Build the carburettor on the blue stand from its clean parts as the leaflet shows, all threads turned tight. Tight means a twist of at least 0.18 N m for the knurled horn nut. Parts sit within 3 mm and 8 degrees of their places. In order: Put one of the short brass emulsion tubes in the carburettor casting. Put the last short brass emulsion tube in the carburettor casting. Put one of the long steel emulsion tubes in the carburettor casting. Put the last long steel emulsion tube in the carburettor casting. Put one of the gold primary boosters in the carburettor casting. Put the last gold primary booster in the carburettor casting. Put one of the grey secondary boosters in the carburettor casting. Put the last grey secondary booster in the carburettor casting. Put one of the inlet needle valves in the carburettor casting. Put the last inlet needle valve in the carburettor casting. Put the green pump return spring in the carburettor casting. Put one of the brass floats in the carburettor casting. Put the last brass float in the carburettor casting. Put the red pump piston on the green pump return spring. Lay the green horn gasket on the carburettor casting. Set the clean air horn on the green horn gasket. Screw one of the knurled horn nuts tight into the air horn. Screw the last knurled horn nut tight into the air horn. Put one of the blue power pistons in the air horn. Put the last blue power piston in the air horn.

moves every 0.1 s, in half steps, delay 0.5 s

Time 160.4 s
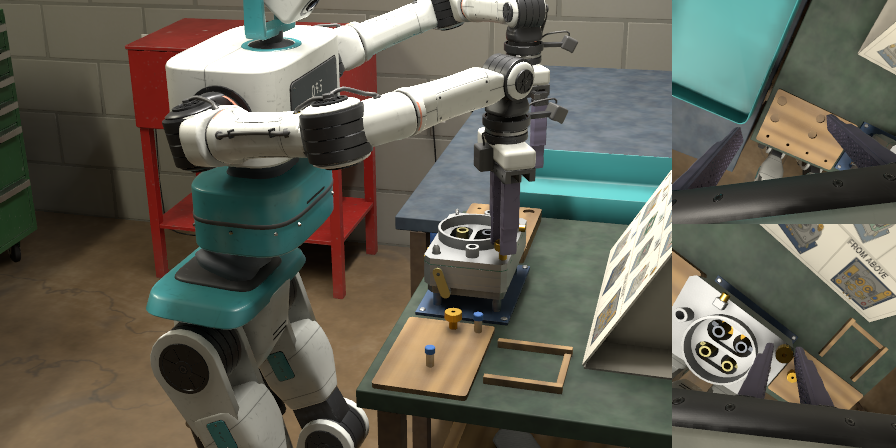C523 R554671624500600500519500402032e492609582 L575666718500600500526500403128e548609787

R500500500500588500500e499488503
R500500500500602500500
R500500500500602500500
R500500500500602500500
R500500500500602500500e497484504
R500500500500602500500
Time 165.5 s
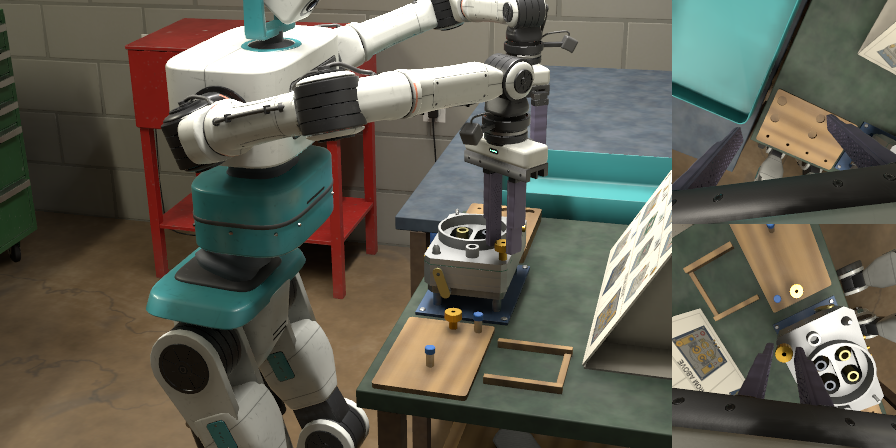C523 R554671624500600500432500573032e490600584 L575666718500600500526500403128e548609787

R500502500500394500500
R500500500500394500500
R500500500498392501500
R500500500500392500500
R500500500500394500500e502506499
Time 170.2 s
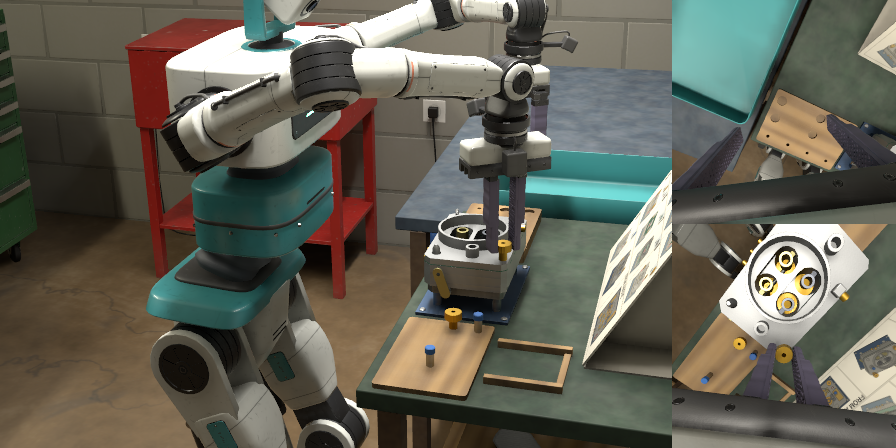C523 R554672624500600500599500516025e489591588 L575666718500600500526500403128e548609787

hold
hold
hold
R500502500500492500500
R500502500500456500500
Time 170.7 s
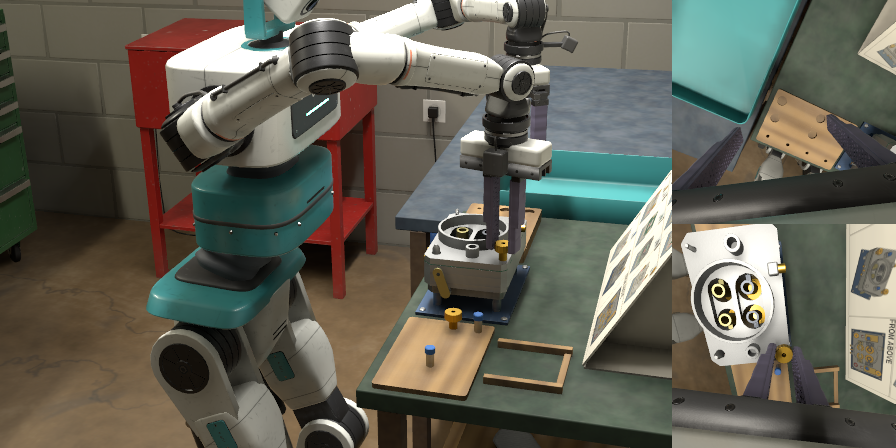C523 R554672624500600500583500444025e489586592 L575666718500600500526500403128e548609787

R500500500500420500500
R500500500500404500500
R500500500500402500500
R500500500500402500500
R499500498500400500500
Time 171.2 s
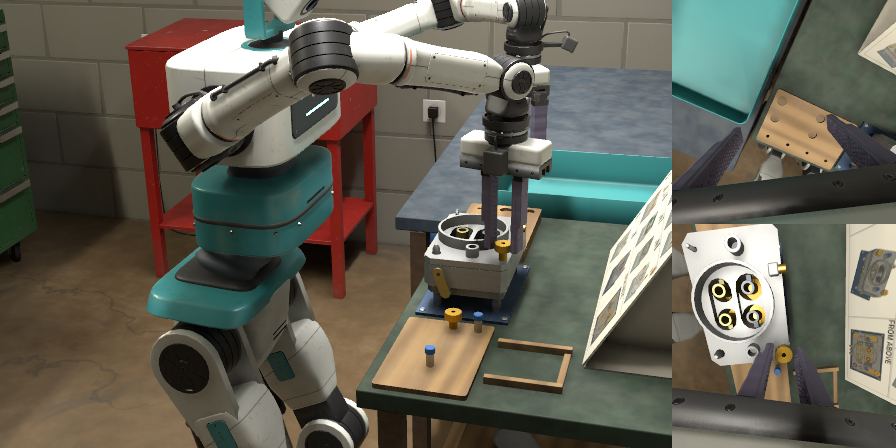C523 R554671624500600500586500450032e489586592 L575666718500600500526500403128e548609787

R500500500500400500500e500514491
R500500500500402500500
R500500500500402500500
R500502500500402500500
R500500500500402500500
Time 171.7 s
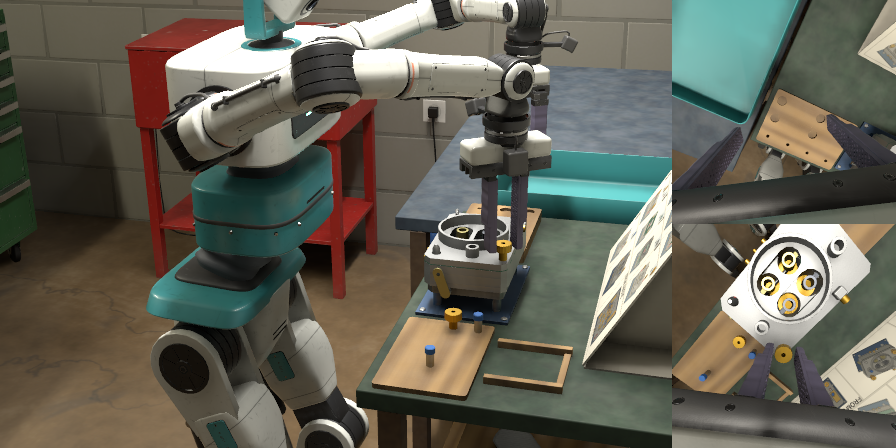C523 R554671624500600500593500538032e490591588 L575666718500600500526500403128e548609787

R500500500500400500500e499512494
R500500500502400499500
R500500500500402500500
R500500500500402500500
R500500500500400500500
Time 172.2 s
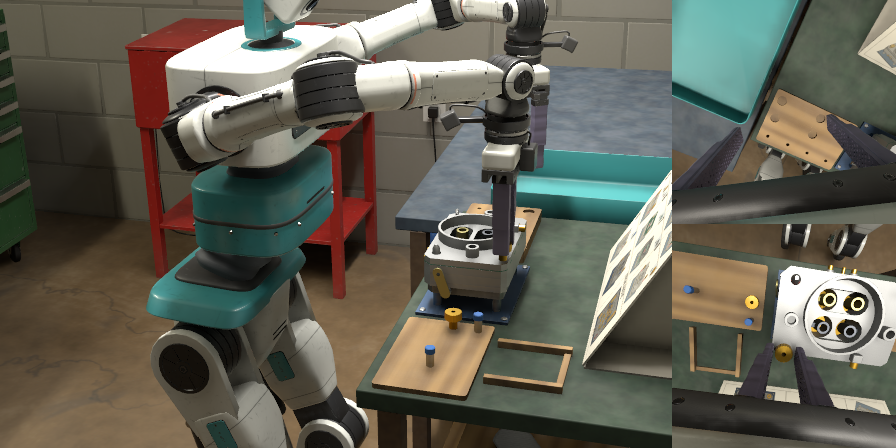C523 R554671624500600500523500597032e490596586 L575666718500600500526500403128e548609787

R500500500500400500500e501508497
R500500500500402500500
R500500500500402500500
R500502500500402500500
R500500500500400500500
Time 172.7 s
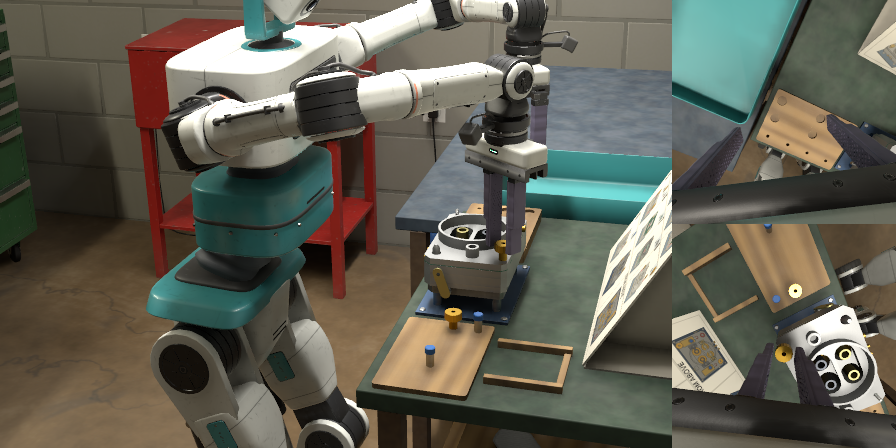C523 R554671624500600500434500575032e491601584 L575666718500600500526500403128e548609787

R500500500500400500500
R500500500500402500500e503504501
R500500500500406500500
R500500500500428500500
R500502500500454500500
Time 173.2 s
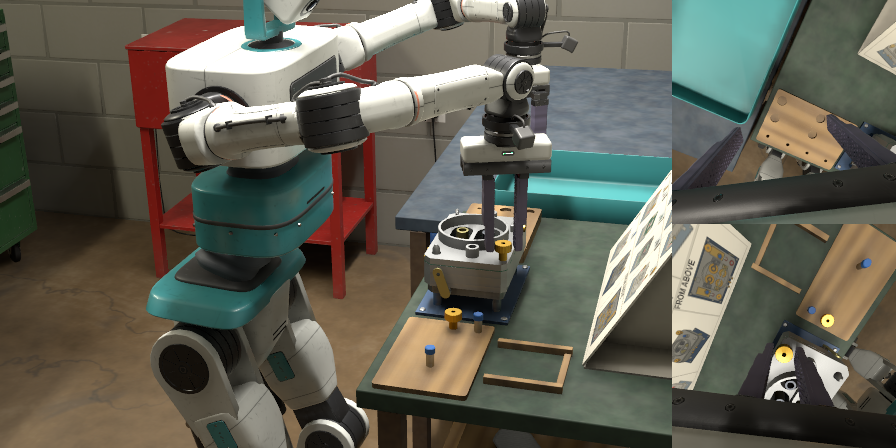C523 R554671624500600500401500490032e491604583 L575666718500600500526500403128e548609787

R500502500500478500500
hold
hold
R500500500498500501468
hold
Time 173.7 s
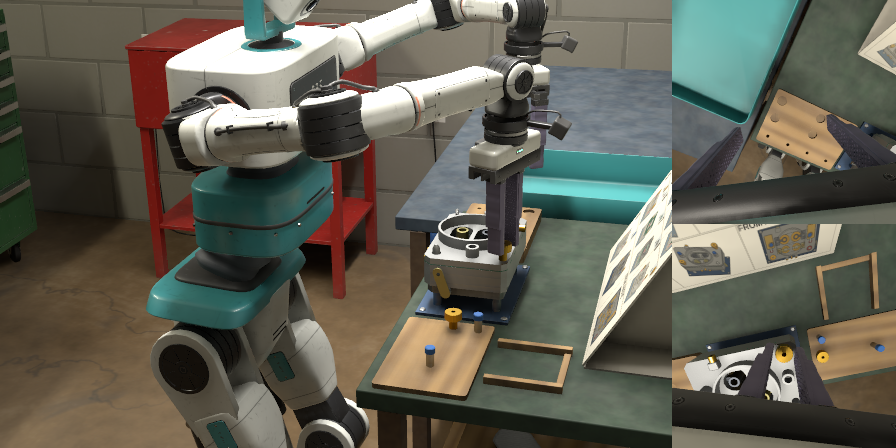C523 R554671624500600500439500421032e491606582 L575666718500600500526500403128e548609787

hold
hold
hold
hold
hold
